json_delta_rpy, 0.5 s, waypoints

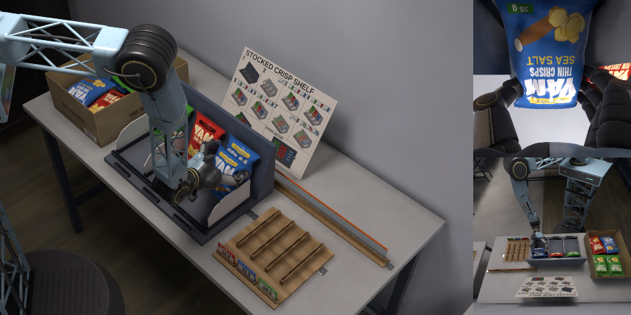R 733 22 114, 67 62 -41, -63 76 13, 102, tips 0 -64 176, 30 61 179, 0 61 178, -30 61 178. Base. Camera 553 -1256 1472, 11 69 -72, 99 -16 0

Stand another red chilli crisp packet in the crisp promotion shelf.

{"arm": {"position": {"x": -1.9, "y": -0.4, "z": 8.1}, "grip": 0.72, "thumb": {"thumb_x": 0.0, "thumb_y": -4.3, "thumb_z": -0.2}, "index": {"index_x": 0.0, "index_y": 4.8, "index_z": 0.0}, "middle": {"middle_x": 0.0, "middle_y": 3.8, "middle_z": 0.0}, "ring": {"ring_x": 0.0, "ring_y": 4.9, "ring_z": 0.1}}, "base": {"forward": -0.2, "left": 0.0, "turn_left": 0.0}}
